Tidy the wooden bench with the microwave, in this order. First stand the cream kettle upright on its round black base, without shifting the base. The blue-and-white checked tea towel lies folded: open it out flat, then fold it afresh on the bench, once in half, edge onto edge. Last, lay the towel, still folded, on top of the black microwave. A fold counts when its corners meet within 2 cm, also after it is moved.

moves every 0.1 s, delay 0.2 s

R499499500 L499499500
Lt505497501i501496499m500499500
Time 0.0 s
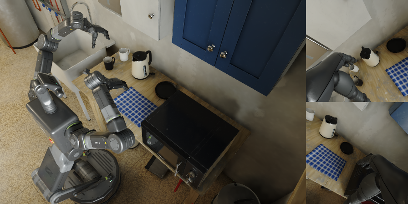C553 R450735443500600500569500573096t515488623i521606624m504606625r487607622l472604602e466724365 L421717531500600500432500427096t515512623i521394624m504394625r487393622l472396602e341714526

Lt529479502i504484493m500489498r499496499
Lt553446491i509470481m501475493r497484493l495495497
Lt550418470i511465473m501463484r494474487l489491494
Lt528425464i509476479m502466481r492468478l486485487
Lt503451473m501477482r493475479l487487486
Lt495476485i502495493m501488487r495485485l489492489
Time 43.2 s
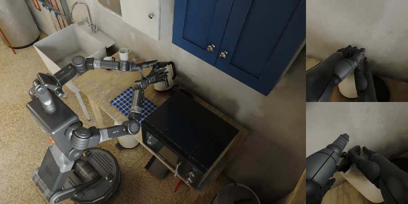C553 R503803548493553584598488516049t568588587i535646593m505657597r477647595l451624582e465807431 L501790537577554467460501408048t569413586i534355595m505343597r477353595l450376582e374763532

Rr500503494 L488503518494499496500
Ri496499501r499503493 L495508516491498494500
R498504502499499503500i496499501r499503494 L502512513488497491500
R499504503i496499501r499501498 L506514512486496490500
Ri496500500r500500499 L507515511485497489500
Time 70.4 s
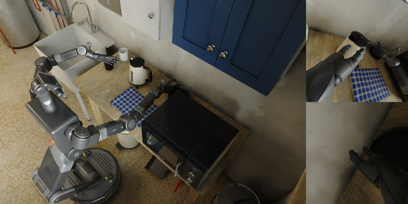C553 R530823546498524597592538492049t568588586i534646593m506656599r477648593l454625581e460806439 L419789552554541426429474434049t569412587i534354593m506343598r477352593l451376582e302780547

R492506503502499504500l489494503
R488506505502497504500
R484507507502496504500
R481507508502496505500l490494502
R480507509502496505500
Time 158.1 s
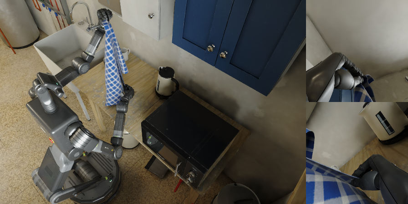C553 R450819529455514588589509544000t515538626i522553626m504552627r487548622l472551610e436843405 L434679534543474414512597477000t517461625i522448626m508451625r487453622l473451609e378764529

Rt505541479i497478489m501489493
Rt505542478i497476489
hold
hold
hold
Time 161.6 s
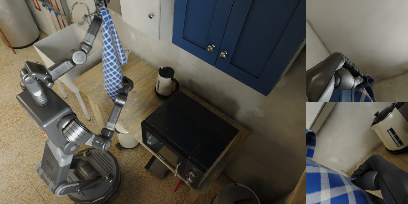C553 R450797529455514588589509544000t515541625i522553626m502552626r487547622l472549610e420824412 L434657534543474414512597477000t517461625i522448626m508451625r487453622l473451609e382736519

hold
hold
hold
hold
hold
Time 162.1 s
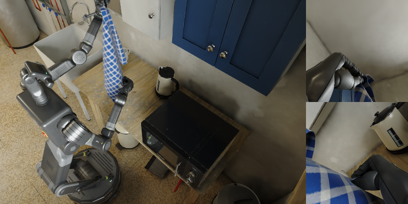C553 R450797529455514588589509544000t515541625i522553626m502552626r487547622l472549610e420824412 L434657534543474414512597477000t517461625i522448626m508451625r487453622l473451609e382736519

hold
hold
hold
hold
hold
hold
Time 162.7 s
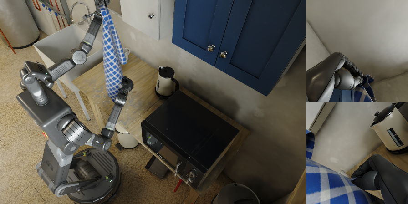C553 R450797529455514588589509544000t515541625i522553626m502552626r487547622l472549610e420824412 L434657534543474414512597477000t517461625i522448626m508451625r487453622l473451609e382736519

hold
hold
hold
hold
hold
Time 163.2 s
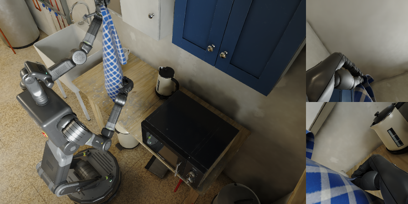C553 R450797529455514588589509544000t515541625i522553626m502552626r487547622l472549610e420824412 L434657534543474414512597477000t517461625i522448626m508451625r487453622l473451609e382736519

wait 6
R503496496500501498500 L498499502499499501500
R507492492499501496500e512499494 L497498506498498501500
R512487486498502494500e527496487 L496499513497496502500e493504509
R516482482497502492500e538492482 L495498518497494503500e489506513
R520480478496503490500e540489481 L494499522496493503500e488508514
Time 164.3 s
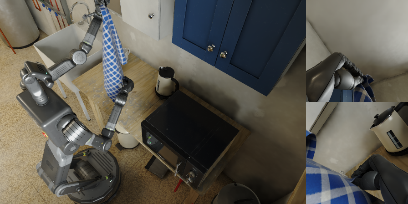C553 R452796527457517589590506543000t515542625i522553626m502552626r487547622l472549610e424824409 L434657536545473415511596475000t517461625i522448626m508451625r487453622l473451609e381737520

R521479477495503490500e534489484 L493499523495493503500e488508513
R521478477495503489500 L493500523495492504500e488508514
R520477477496503489500 L494500523495492504500
R519478478496503489500 L495502523495492503500
R518478479495503489500t505539479 L497503522495493503500
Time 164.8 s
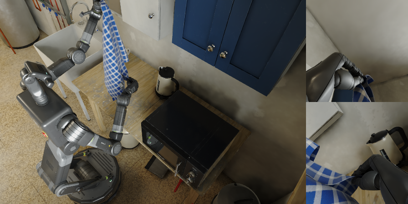C553 R462787518464529589592495539000t515542625i522553626m502552626r487547622l472549610e438820402 L432657547556471423509595470000t517461625i522448626m508451625r487453622l473451609e376740526

R517477479495503489500 L498504521495493504500
R516478479496503490500 L499505521495492504500
R516477480496503490500 L498506521495492504500
R516478481496503489500 L497506520495492503500
R516477481495504488500 L498508519495492503500
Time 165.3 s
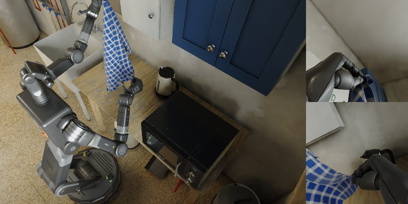C553 R473776506477543588592479534000t515542625i522553626m502552626r487547622l472549610e450813396 L432660561569468435507592462000t517461625i522448626m508452625r487453622l473451609e372743530

R516477482495504489500 L499510518495492504500
R516477483495503489500 L499512518495493504500
R515478484496503490500 L499513517495493504500
R515477484496503489500 L500514517495492504500
R515477484496503489500 L500514516495492503500
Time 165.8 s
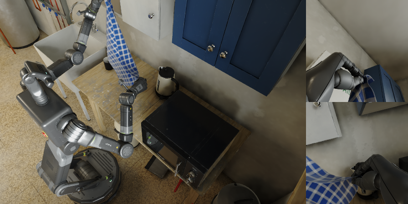C553 R481766498490552585588465531000t515543625i522553626m502552626r487547622l472549610e458806393 L432664570578468446506590456000t517461625i522448626m507452625r487453622l473451609e370748532

R515478485495503489500e518481492 L500516515495493503500
R514479486495504489500e517481493 L500519514495493503500
R514479488496503489500 L500520513495492504500
R513478489496503489500 L500521513495492504500
R513478489496503489500 L500522513495492504500
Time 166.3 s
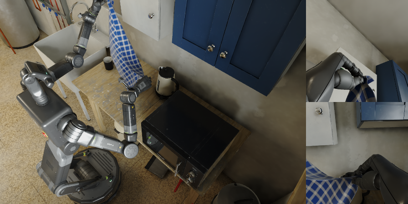C553 R490756490506559580582451530000t515543625i522553626m502552626r487547622l472549610e467797389 L433673579586469460507586449000t517461625i522448626m507452625r487453622l473451609e368756532

R513479489495504489500 L501523512495493504500
R513480490495504489500 L501524511495493503500
R513480491495503489500 L502525510495493503500e494520498
R512479492496503489500 L503527509495492504500
R512479493496503489500 L502528509495492504500
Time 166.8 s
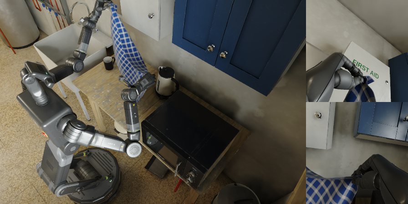C553 R498746485522563574573439530000t515543625i522553626m502552626r487547622l472549610e473789387 L434685587593472474508581443000t517461625i522448626m507452624r487453622l473451609e366767532

R511481493496503489500 L502529508496492504500
R511481494496503489500 L503529508496493503500m498510495
R511481494495504489500 L504529507495493503500
R511481495495504489500 L504530506495493504500e490520496
R510481496496503489500 L504531505495492504500e485520499
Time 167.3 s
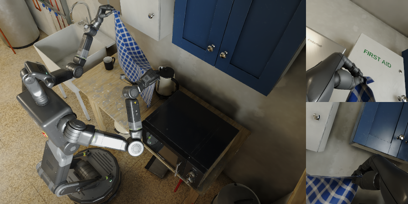C553 R505737481538563568562428532000t515544625i522553626m502552626r487547622l472549610e476781386 L436700592597477489511577437000t517461625i522448626m506452624r487453622l473451609e363778530

R509481497496503489500 L504532506495492504500i497525488m502506497e487518497
R509481497496503490500 L504531505495493503500e492516495
R508483497496503491500 L504528504496494503500e495513494
R506488497497502493500 L503521503497495503500
R504491498498502495500 L501513502498497502500
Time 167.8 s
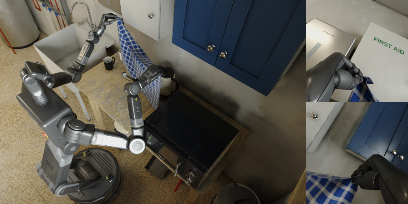C553 R511727479553559560550420535000t515544625i522553626m502552626r487547622l472549610e479775386 L439717596598483504515572432000t517460625i522448626m504455624r487453622l473451609e357787528

R501495499499501497500 L499506500
hold
hold
L499498499
hold
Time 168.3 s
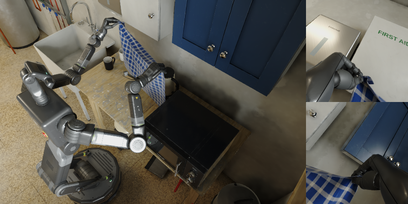C553 R514724478559557557544418536000t515545625i522553626m502552626r487547622l472549610e480772386 L441724597599486509516570431000t517460625i522448626m505455624r487453622l473451609e356791526

hold
hold
hold
R498498500
hold
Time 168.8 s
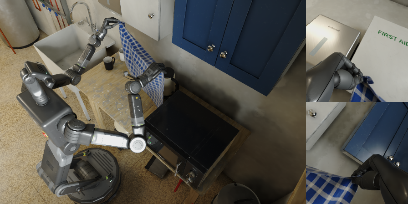C553 R514724478559557557544418536000t515545625i522553626m502552626r487547622l472549610e480772386 L441724597599486509516570431000t517460625i522448626m505455624r487453622l473451609e356790526

hold
hold
hold
hold
hold
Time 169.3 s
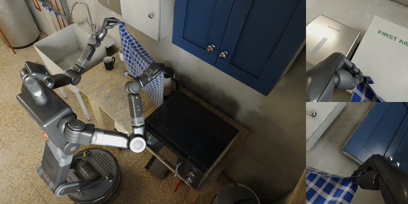C553 R514724478559557557544418536000t515545625i522553626m502552626r487547622l472549610e480772387 L441724597599486509516570431000t517460625i522448626m505455624r487453622l473451609e356790526

hold
hold
hold
hold
hold
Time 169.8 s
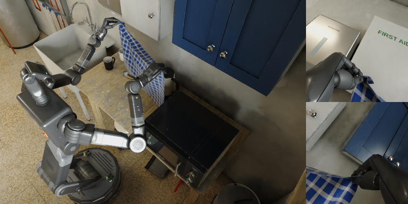C553 R514724478559557557544418536000t515545625i522553626m502552626r487547622l472549610e480772387 L441724597599486509516570431000t517460625i522448626m505455624r487453622l473451609e356790526

hold
hold
hold
hold
hold
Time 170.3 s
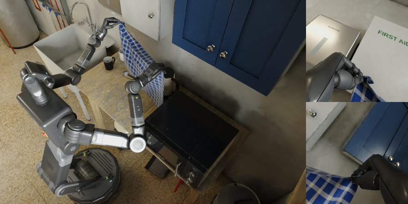C553 R514724478559557557544418536000t515545625i522553626m502552626r487547622l472549610e480772387 L441724597599486509516570431000t517460625i522448626m505455624r487453622l473451609e356790526

hold
hold
hold
hold
hold
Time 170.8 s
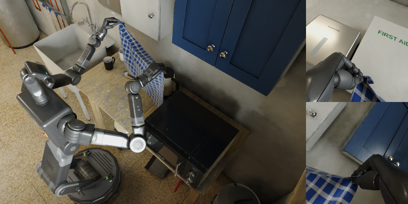C553 R514724478559557557544418536000t515545625i522553626m502552626r487547622l472549610e480772387 L441724597599486509516570431000t517460625i522448626m505455624r487453622l473451609e356790526

hold
hold
hold
hold
hold
hold
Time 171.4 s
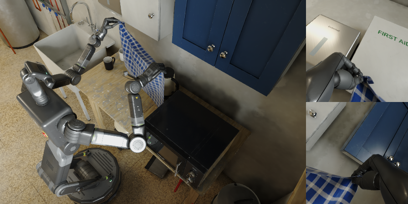C553 R514724478559557557544418536000t515545625i522553626m502552626r487547622l472549610e480772387 L441724597599486509516570431000t517460625i522448626m505455624r487453622l473451609e356790526

hold
hold
hold
hold
hold
hold
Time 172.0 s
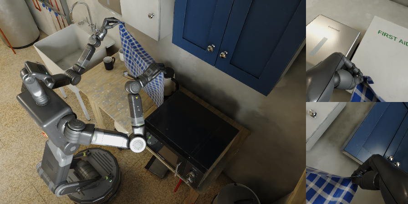C553 R514724478559557557544418536000t515545625i522553626m502552626r487547622l472549610e480772387 L441724597599486509516570431000t517460625i522448626m505455624r487453622l473451609e356790526

hold
hold
hold
hold
hold
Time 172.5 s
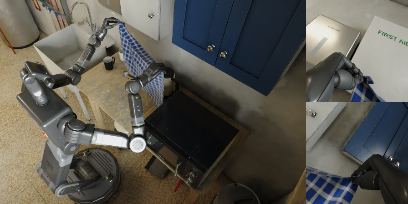C553 R514724478559557557544418536000t515545625i522553626m502552626r487547622l472549610e480772387 L441724597599486509516570431000t517460625i522448626m505455624r487453622l473451609e356790526

R500502500 L500502500
R502507500 L502507502
R506515501 L505515504
R510520501 L507520505500499500500
R511525501t505536480 L508524505
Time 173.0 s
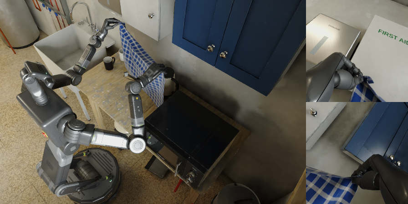C553 R515726479559557557544418536000t515545625i522553626m502552626r487547622l472549610e479773386 L442726598599486509516570431000t517460625i522448626m505455624r487453622l473451609e358791525

R509526500 L506526504499500500500
R502528497501499499500 L500528500498500500500
R494529494503499498500e489519479 L492530496497500501500
R485531490504499497500 L484531492497501502500
R479533487504498497500 L478531488496501502500
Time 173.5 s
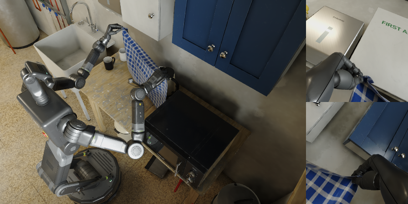C553 R519740478559556558544417536000t515544625i522553626m502552626r487547622l472549610e476780381 L445740600599487510516569430000t517460625i522448626m505455624r487453622l473451609e364793518

R476533486504498497500 L476532487495501502500
R476534486504498496500 L476533486495502502500
R477534487504499496500 L477532487495502502500e466524491
R477535487504499497500 L477532487495501502500m500507496e460522494
R476534486504498497500 L476533486495501502500e460520492
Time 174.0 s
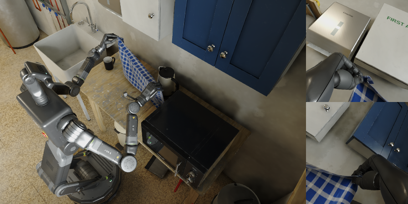C553 R509757472561548563538412531000t515544625i522553626m502552626r487547622l472549610e466794367 L434757593599492509512564424000t517460625i522448626m505455624r487453622l473451609e353807513

R475534485504498497500 L475533486495502502500
R475532485503498497500 L475531485496502502500
R475532485503499497500 L475530485496501502500
R475530484503499497500 L474529484496501502500
R474531484503499498500 L473529484495501503500
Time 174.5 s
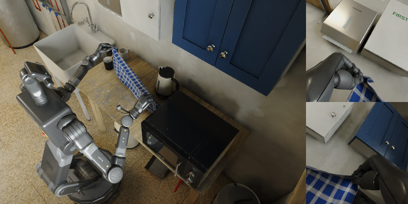C553 R497774465561541568532409526000t515544625i522553626m502552626r487547622l472549610e445809357 L423774586600496507508558419000t517460625i522448626m504455624r487453622l473451609e334817507

R473530484503498498500 L473529484495501503500
R473530485503498498500 L474529485496501502500
R474531485503499497500 L474530485496501502500
R475532484503499497500 L475530484496501502500
R475531484502498498500 L474530484495501502500
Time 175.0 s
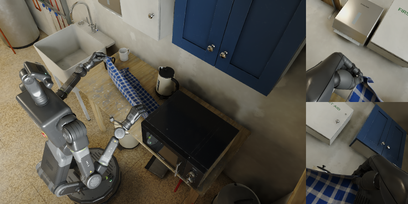C553 R484789457561534572527406521000t514544625i522553626m502552626r487547622l472549610e412821355 L409790578600501506505552414000t517460625i522448626m504455624r487453622l473451609e320824497

R474530485502497498500 L474529485495501502500
R475529485501494498500e452491509 L475529485495501503500e479503476
R475530484499492499500 L475529484495500503500e479502475
R476530483497489500500 L475529484495500503500e480501475
R477529483496488501500e497484467 L475528484495501503500e482500476
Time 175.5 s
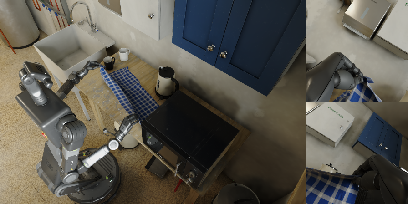C553 R470805449558530576522405520000t514545625i522553626m502552626r487547622l472549610e378821362 L396805570600506505502544410000t517460625i522448626m504455624r487453622l473451609e310827483

R477529483495487501500e507481458 L475529484494501503500e482499476
R476528484495487501500e512480458 L475528484494501503500e483498476
R477528484496487501500e514480461 L475527484495500503500e484497477
R477528485496487501500e514482468 L475526485495500503500e485496478
R479525486496489500500e509486478 L478521487495500503500
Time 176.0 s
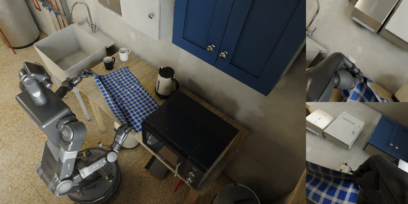C553 R457820440541536584518407531000t514545625i522553626m502552626r487547622l472549610e375813347 L382820561599511503499535406000t517460625i522448626m504455624r487453622l473451609e300827470

R480524488496490500500 L480516488496501502500
R483521490497491500500 L481511489497501502500e482493488
R484520490497492499500 L483508490497500502500e478491491
R485519490497493499500 L484506491497500502500e480491492
R487518491497493499500 L486505492e487493490
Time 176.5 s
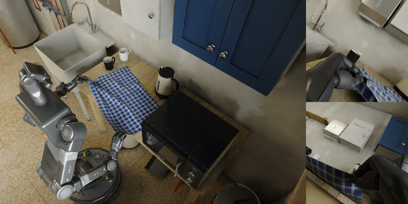C553 R446833433525541588511409539000t514545625i522552626m502552626r487547622l472549610e380806337 L371829554599515502497529404000t517460625i522447626m504455624r487453622l473451609e293824461

R490514494498495500500 L489503494498500501500e492495492
R494509497499497500500 L493502496e495497494
R497504499499498500500
hold
hold
